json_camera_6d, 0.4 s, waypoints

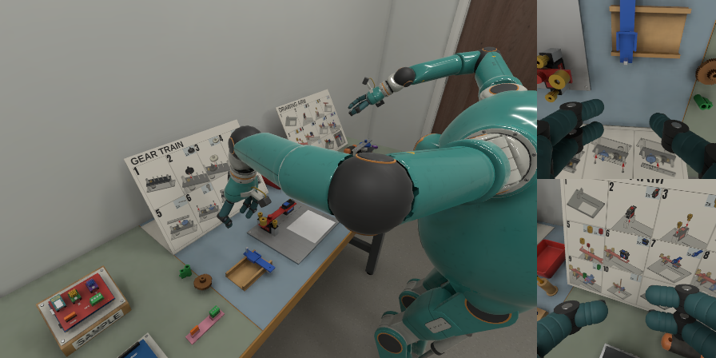R 343 -284 1160, -72 42 56, 33 -50 80, 30, tips 0 -24 129, 12 23 131, -12 23 131. L -80 98 712, -15 73 67, -67 42 -61, 42, tips 0 30 145, 12 -29 147, -12 -29 146. Base. Camera 589, -2 -86 -51
{"right": {"position": [0.343, -0.284, 1.160], "rotation": [-0.613, -0.760, -0.216, 0.333, -0.497, 0.802], "gripper": 0.030, "thumb": [0.000, -0.024, 0.129], "index": [0.012, 0.023, 0.131], "middle": [-0.012, 0.023, 0.131]}, "left": {"position": [-0.080, 0.098, 0.712], "rotation": [0.727, 0.542, -0.422, -0.669, 0.421, -0.612], "gripper": 0.042, "thumb": [0.000, 0.030, 0.145], "index": [0.012, -0.029, 0.147], "middle": [-0.012, -0.029, 0.146]}, "base": [0.000, 0.000, 0.000]}

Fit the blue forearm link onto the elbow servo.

{"right": {"position": [0.344, -0.283, 1.160], "rotation": [-0.613, -0.760, -0.216, 0.333, -0.497, 0.802], "gripper": 0.030, "thumb": [0.000, -0.025, 0.130], "index": [0.012, 0.023, 0.131], "middle": [-0.012, 0.023, 0.130]}, "left": {"position": [-0.080, 0.099, 0.712], "rotation": [0.727, 0.542, -0.422, -0.670, 0.421, -0.612], "gripper": 0.043, "thumb": [0.000, 0.030, 0.145], "index": [0.012, -0.029, 0.146], "middle": [-0.012, -0.029, 0.146]}, "base": [0.001, -0.006, 0.000]}
